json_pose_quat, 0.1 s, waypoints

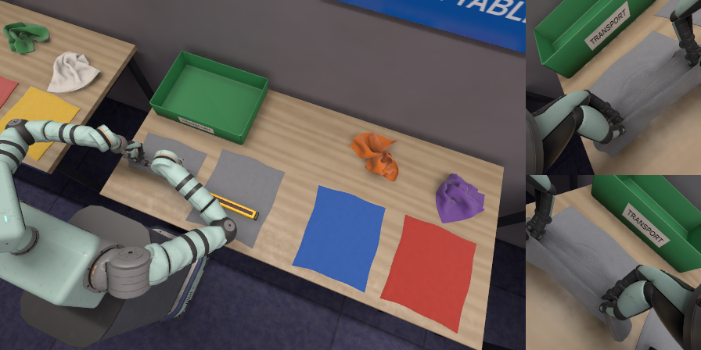R 403 -84 51, -39 14 -91, 92 0 -39, 0, tips 14 26 105, 19 38 104, 4 36 105. L 402 76 52, -39 -14 -91, -92 0 40, 0, tips 14 -31 104, 19 -43 105, 4 -41 104. Base. Camera 170 -551 1122, 32 13 -94, 38 -93 0
{"right": {"position": [0.403, -0.084, 0.051], "rotation": [0.191, -0.702, -0.680, 0.092], "gripper": 0.000, "thumb": [0.014, 0.026, 0.105], "index": [0.019, 0.038, 0.104], "middle": [0.004, 0.036, 0.105]}, "left": {"position": [0.402, 0.076, 0.052], "rotation": [0.193, 0.700, -0.681, -0.094], "gripper": 0.000, "thumb": [0.014, -0.031, 0.104], "index": [0.019, -0.043, 0.105], "middle": [0.004, -0.041, 0.104]}, "base": [0.000, 0.000, 0.000]}

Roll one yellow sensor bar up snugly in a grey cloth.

{"right": {"position": [0.392, -0.084, 0.049], "rotation": [0.140, -0.707, -0.692, 0.043], "gripper": 0.001, "thumb": [0.014, 0.035, 0.101], "index": [0.017, 0.033, 0.102], "middle": [0.004, 0.034, 0.104]}, "left": {"position": [0.393, 0.077, 0.050], "rotation": [0.143, 0.706, -0.692, -0.047], "gripper": 0.001, "thumb": [0.015, -0.044, 0.098], "index": [0.017, -0.033, 0.101], "middle": [0.004, -0.038, 0.102]}}
